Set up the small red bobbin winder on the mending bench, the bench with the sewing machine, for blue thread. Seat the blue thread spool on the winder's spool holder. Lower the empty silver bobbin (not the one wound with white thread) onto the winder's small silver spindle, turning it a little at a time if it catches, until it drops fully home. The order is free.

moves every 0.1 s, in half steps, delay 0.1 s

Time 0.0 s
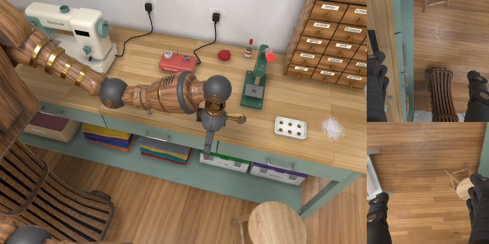C555 R488694258500600500527500596126t500425645i523574647m500574647r477574647e410664280 L519695372500600500474500404126t500576645i523426647m500426647r477426647e441664394

hold
Li500498499r500498499
Li500490495r500490495
Li500486493r500486493
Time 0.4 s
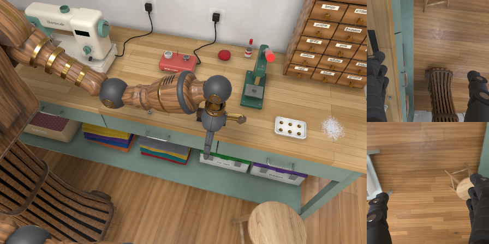C555 R488694258500600500527500596126t500425645i523574647m500574647r477574647e410664280 L519695372500600500474500404126t500576645i523425646m500426647r477425646e441664394

Li500481489r500481489
Li500485491r500485491
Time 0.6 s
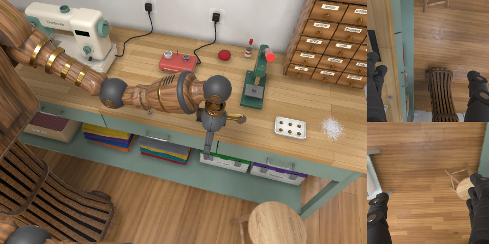C555 R488694258500600500527500596126t500425645i523574647m500574647r477574647e410664280 L519695372500600500474500404126t500576645i523415641m500426647r477415641e441664394

Li500488492r500488492
Li500491493r500491493
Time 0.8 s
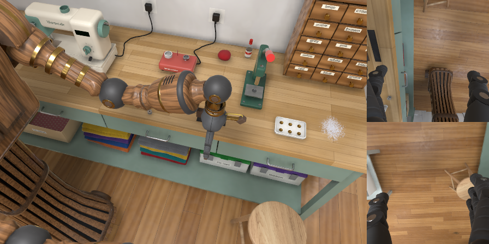C555 R488694258500600500527500596126t500425645i523574647m500574647r477574647e410664280 L519695372500600500474500404126t500576645i523405635m500426647r477405635e441664394

hold
Lt500499500m500501500
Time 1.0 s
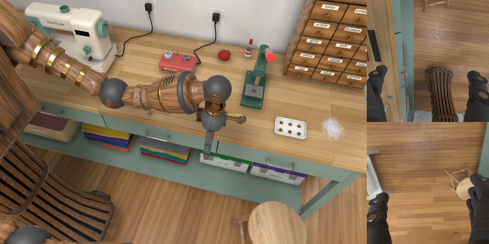C555 R488694258500600500527500596126t500425645i523574647m500574647r477574647e410664280 L519695372500600500474500404126t500576645i523400631m500426647r477400631e441664394

L489508510500500498500t500491500m500509500
L475520526497502494500t500488500m500512500
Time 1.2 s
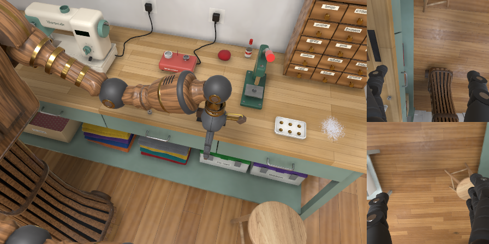C555 R488694258500600500527500596126t500425645i523574647m500574647r477574647e410664280 L519695373500600500474500404126t500575645i523398630m500427647r477398630e441664394

R498498500 L461534540497502492500t500489500m500511500
L453544551497502490500t500491499m500511499
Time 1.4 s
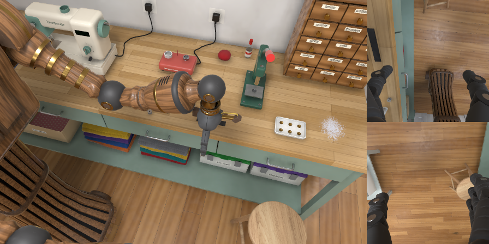C555 R488695258500600500527500596126t500425645i523574647m500574647r477574647e410664280 L516698376503600499473500404112t500566646i523398629m500436647r477398629e438669396

L445550558496502488500t500493500m500511500
L440554563496504486500t500494500m500511500
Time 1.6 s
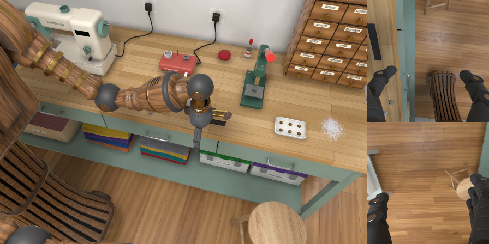C555 R488694258500600500527500596126t500425645i523574647m500574647r477574647e410664279 L510703382507600498472500404100t500561645i523398629m500443647r477398629e432677401

L438556563496504486500t500494500m500512500
L438556563494504487500t500493499m500512500
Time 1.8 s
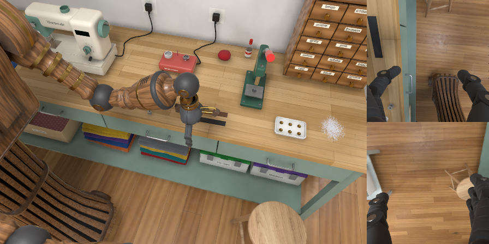C555 R488694258500600500527500596126t500425645i523574647m500574647r477574647e410664279 L504709389513599496471500404091t500558646i523398629m500450647r477398629e423686408

L438554565494502489500t500492499m500512500
L437552567496502488500t500491500m500512500
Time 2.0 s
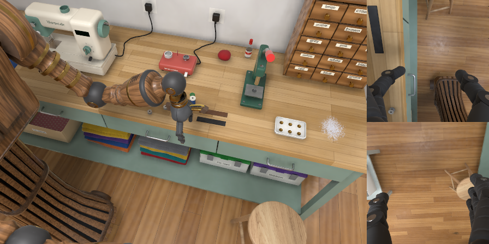C555 R488694258500600500527500596126t500425645i523574647m500574647r477574647e410664279 L497715395518598494469500405079t500554645i523398629m500457647r477398629e414692418

L435544570496504486500t500491500m500512500
L431536572494504487500t500491500m500505500
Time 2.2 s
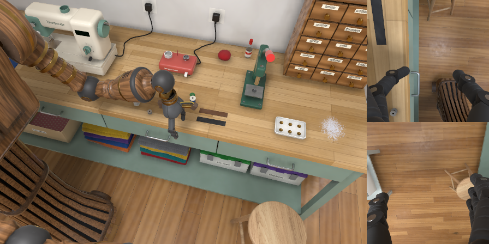C555 R488694258500600500527500596126t500425645i523574647m500574647r477574647e410664279 L490721403523597493469500405068t500550645i523398629m500464647r477398629e404696429

L430526574494502487500t500491500m500505500
L429520572494502487500t500491500m500504500
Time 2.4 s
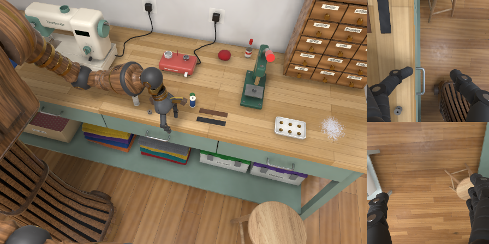C555 R488694258500600500527500596126t500425645i523574647m500574647r477574647e410664279 L482724411528596490467500405059t500545645i523398629m500468647r477398629e393696443

L435518568496504488500t500489500
L442516561497504490500t500492500m500501500
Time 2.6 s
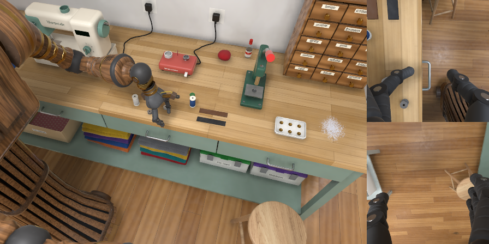C555 R488694258500600500527500596126t500425645i523574647m500574647r477574647e410664279 L475726419533594489467500406051t500540645i523398629m500471647r477398629e383691461

R500500500 L449514554495502491500t500490498i500502502m500517495r500502502
L454512549495502491500t500495500i500499500m500501500r500499500
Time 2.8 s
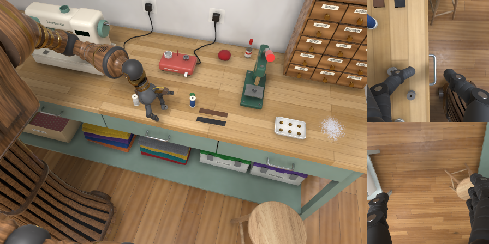C555 R488694258500600500527500596126t500425645i523574647m500574647r477574647e410664279 L469728425536592487465500406045t500534645i523398629m500472647r477398629e377680476

L460510544497502492500t500491498i500502501m500510497r500502501
L467508537497502494500t500499501i500500499m500492502r500500499
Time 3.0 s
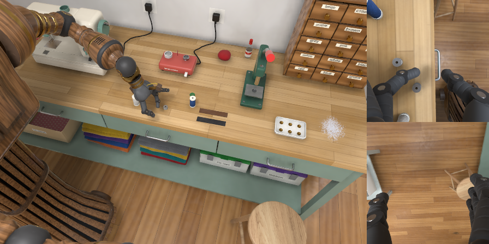C555 R488694258500600500527500596126t500425645i523574647m500574647r477574647e410664280 L464729430539591485465500406034t500530645i523398630m500478645r477398630e374665488

L477506523497502496500i500498498r500498498
Lt500502501i500498498r500498498
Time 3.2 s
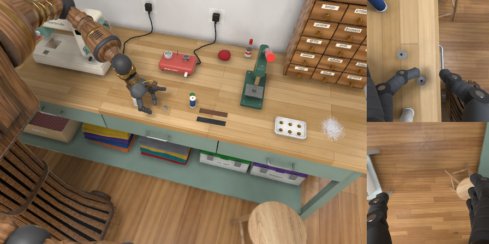C555 R488694258500600500527500596126t500425645i523574647m500574647r477574647e410664280 L460730434541590484464500407034t500528644i523401633m500477646r477401633e377650496

hold
Li500497498m500499500r500497498
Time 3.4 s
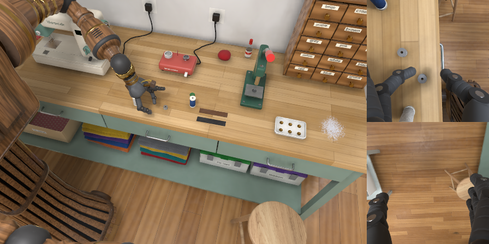C555 R488694258500600500527500596126t500425645i523574647m500574647r477574647e410664280 L460731434541590484464500407039t500530645i523401633m500473647r477401633e379644498

Li500497498r500497498
L493506507t500497499i500496496m500504499r500496496
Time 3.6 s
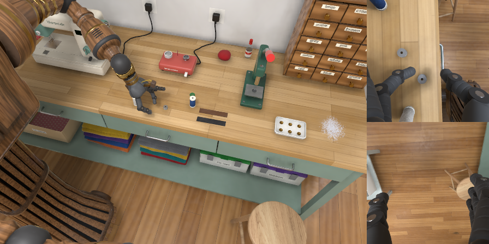C555 R488694258500600500527500596126t500425645i523574647m500574647r477574647e410664280 L460730434541590484464500407040t500530645i523401632m500472647r477401632e379645498

L482520517t500491498i500500499m500514497r500500499
L479530521t500497499i500498498m500504499r500498498
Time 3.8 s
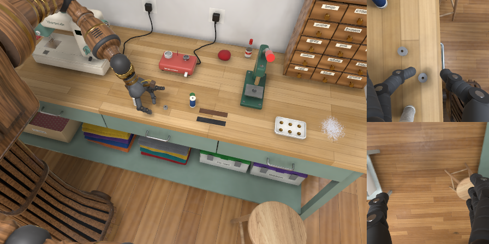C555 R488694258500600500527500596126t500425645i523574647m500574647r477574647e410664280 L459732435541590484464500407036t500528645i523400632m500474646r477400632e379644498

L482536519t500490498i500499499m500513497r500499499
L489536512t500502501i500496496m500495502r500496496
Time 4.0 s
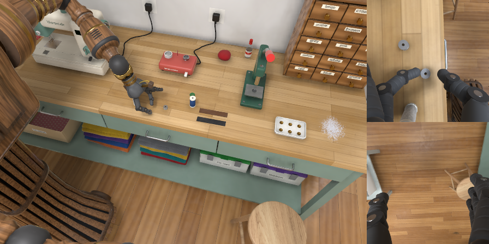C555 R488694258500600500527500596126t500425645i523574647m500574647r477574647e410664280 L456735438541590484464500407027t500525644i523402633m500480645r477402633e378642499

L495532505m500494502
L498528500i500494494r500494494
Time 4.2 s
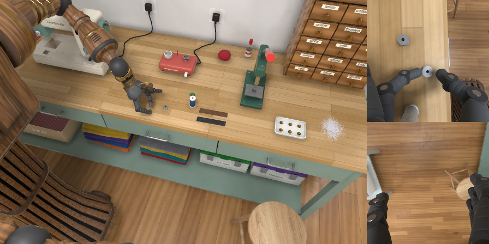C555 R488694258500600500527500596126t500425645i523574647m500574647r477574647e410664280 L456739439541590484464500407024t500523644i523402634m500481645r477402633e374647498

L500522498i500493494r500493494
L500514500
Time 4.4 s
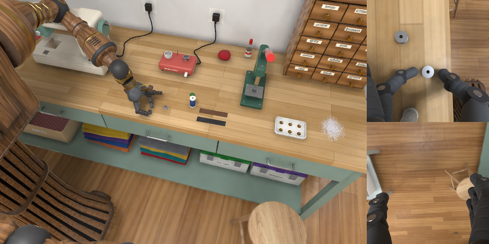C555 R488694258500600500527500596126t500425645i523574647m500574647r477574647e410664280 L455742439541590484464500407032t500526645i523402633m500476646r477402633e370654495

L500504500i500496496r500496496
Li500499499m500499500r500499499
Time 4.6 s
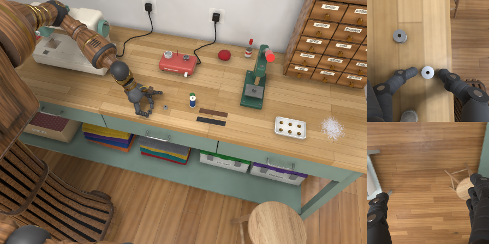C555 R488694258500600500527500596126t500425645i523574647m500574647r477574647e410664280 L455743438541590484464500407032t500526645i523397629m500476647r477397629e368657494

hold
hold
Lt500492500m500508500
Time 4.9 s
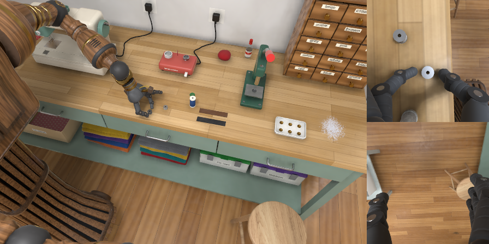C555 R488694258500600500527500596126t500425645i523574647m500574647r477574647e410664280 L455743438541590484464500407033t500526645i523397629m500475646r477397629e368657494

Lt500498500i500501501m500503500r500501501
Lt500495499i500504504m500507498r500504504
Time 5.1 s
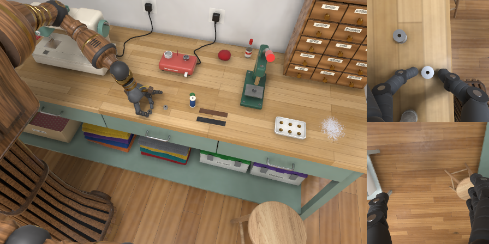C555 R488694258500600500527500596126t500425645i523574647m500574647r477574647e410664280 L455743438541590484464500407028t500524645i523397629m500478647r477397629e368657494

Lt500495499i500506505m500506498r500506505
Li500506505r500506505
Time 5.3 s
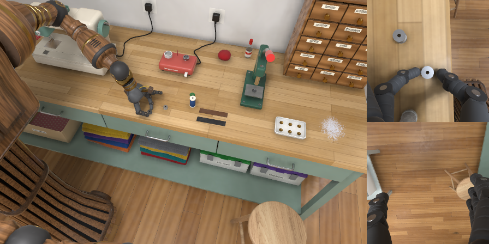C555 R488694258500600500527500596126t500425645i523574647m500574647r477574647e410664280 L455743438541590484464500407024t500523645i523399631m500481646r477399631e368657494

Li500506505r500506505
Lt500497500i500506505m500503500r500506505
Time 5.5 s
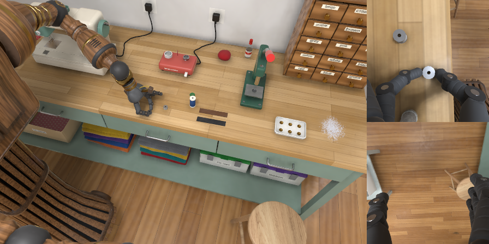C555 R488694258500600500527500596126t500425645i523574647m500574647r477574647e410664280 L455743438541590484464500407019t500520644i523403634m500484645r477403634e368657494

Li500504503m500502500r500504503
L502492500i500500499r500500499
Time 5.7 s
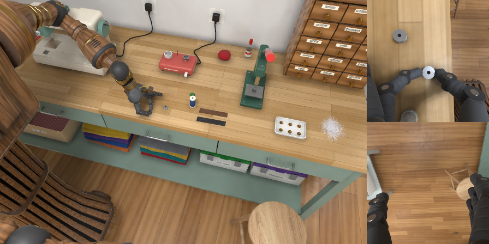C555 R488694258500600500527500596126t500425645i523574647m500574647r477574647e410664280 L455743438541590484464500407018t500520644i523406637m500484645r477406636e368657494

L506478499t500497499m500503499
L519468503500498500500
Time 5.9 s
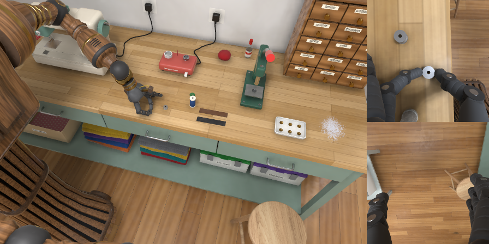C555 R488694258500600500527500596126t500425645i523574647m500574647r477574647e410664280 L456742438541590484464500407018t500520645i523409638m500484645r477409638e368656494

L534464513
L552466527500498500500i500495496r500495496
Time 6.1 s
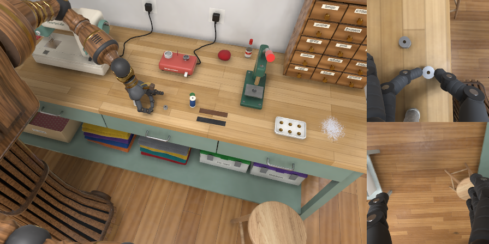C555 R488694258500600500527500596126t500425645i523574647m500574647r477574647e410664280 L458739439541590484465500406018t500519644i523409639m500484645r477409639e372651496

L566468541502496500500
L575472548500496500500
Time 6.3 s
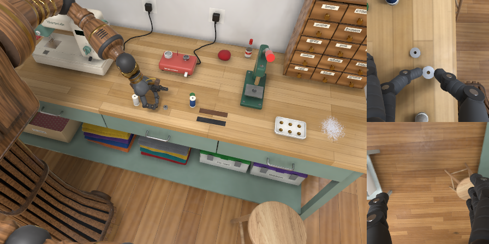C555 R488694258500600500527500596126t500425645i523574647m500574647r477574647e410664280 L465735443541590485466500406018t500519644i523409639m500484645r477409639e378646498

L580474552500496498500
L582474555500496498500
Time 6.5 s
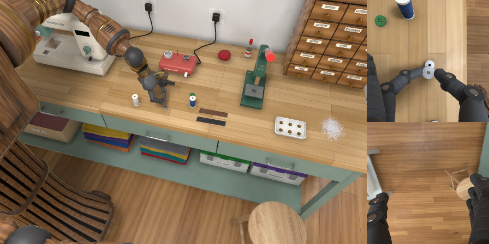C555 R488694258500600500527500596126t500425645i523574647m500574647r477574647e410664280 L473732448541590485467500406018t500519644i523409639m500484645r477409639e382644498

L582474555500496500500
L579476558500496500500
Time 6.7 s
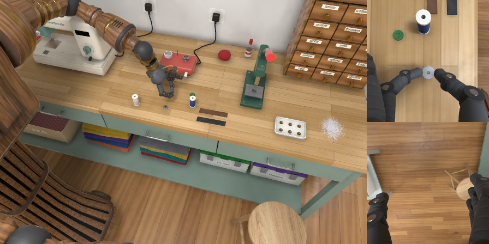C555 R488694258500600500527500596126t500425645i523574647m500574647r477574647e410664280 L483729455542590486468500405018t500519644i523409639m500484645r477409639e384647496

L573478563502496498500
L559480575502496498500
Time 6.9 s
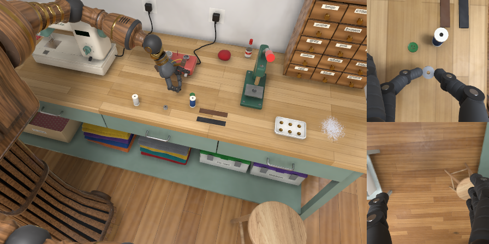C555 R488694258500600500527500596126t500425645i523574647m500574647r477574647e409664280 L491727461542590486470499405018t500519644i523409639m500484645r477409639e386652494

L540482587500496500500
L521486596500496500500
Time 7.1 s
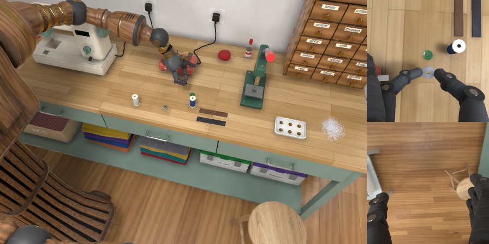C555 R488694258500600500527500596126t500425645i523574647m500574647r477574647e409664280 L497725470542590487471500404018t500519644i523409639m500484645r477409639e389654492

L502492601502496498500
L489496598502496498500
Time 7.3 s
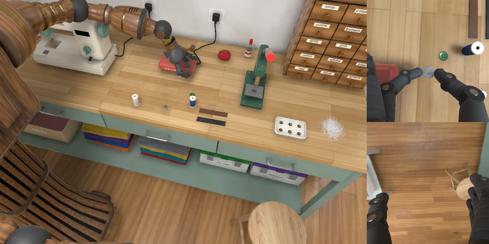C555 R488694258500600500527500596126t500425645i523574647m500574647r477574647e410664280 L499723481542590487472500404018t500519644i523409639m500484645r477409639e391651493

L487496593502496500500
L486496585500496500500
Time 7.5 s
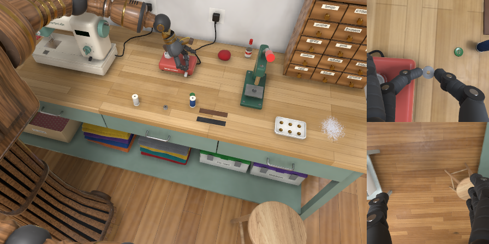C555 R488694258500600500527500596126t500425645i523574647m500574647r477574647e410664280 L497723492543590488474500404018t500519644i523409639m500484645r477409639e391645495

L486498575500496500500
L489498566502496500500
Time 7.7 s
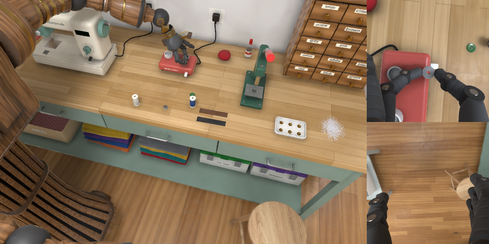C555 R488694258500600500527500596126t500425645i523574647m500574647r477574647e410664280 L496723501543590489475500403018t500519644i523409639m500484645r477409639e391641497

L490498558
L491498550500498500500
